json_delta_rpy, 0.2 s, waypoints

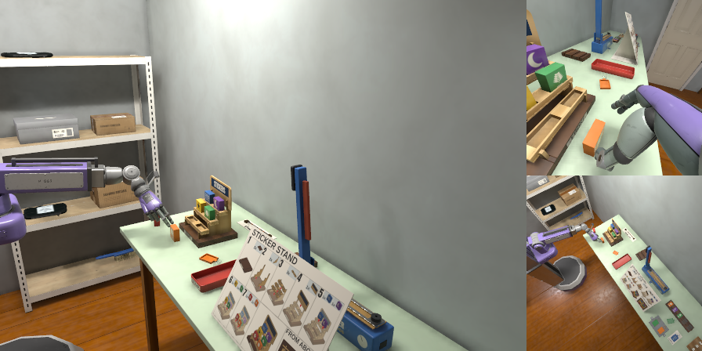R 632 -242 100, 46 -7 -89, -14 -99 1, 72, tips 15 4 122, 24 91 123, 6 91 123, -8 32 78, -18 32 70. Base. Camera 47 -1700 797, 56 76 -31, 81 -59 1

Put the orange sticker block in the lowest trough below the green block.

{"arm": {"position": {"x": 16.4, "y": -3.2, "z": -31.1}, "thumb": {"thumb_x": 0.1, "thumb_y": 0.7, "thumb_z": 0.0}, "index": {"index_x": 0.0, "index_y": -2.0, "index_z": 0.0}, "middle": {"middle_x": 0.0, "middle_y": -0.3, "middle_z": 0.0}, "ring": {"ring_x": 0.1, "ring_y": 0.1, "ring_z": -0.9}, "little": {"little_x": 0.5, "little_y": -0.5, "little_z": -0.4}}, "base": {"forward": -0.1, "left": 0.4, "turn_left": 0.0}}
